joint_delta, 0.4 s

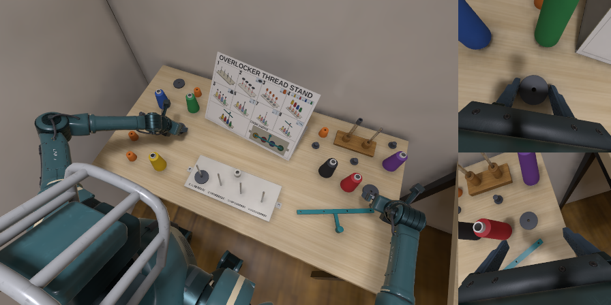R joints 69 72 -75 74 -95 54 1, 559 -534 96, 49 0 -87, 0 -100 0, 110. L joints 84 57 -111 101 -128 48 62, 539 302 16, 50 1 -87, 1 -100 -1, 58. Torso joints 373. Base. Camera 140 -215 963, 37 24 -90, 47 -88 -5

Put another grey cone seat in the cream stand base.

L500499498500496499503489
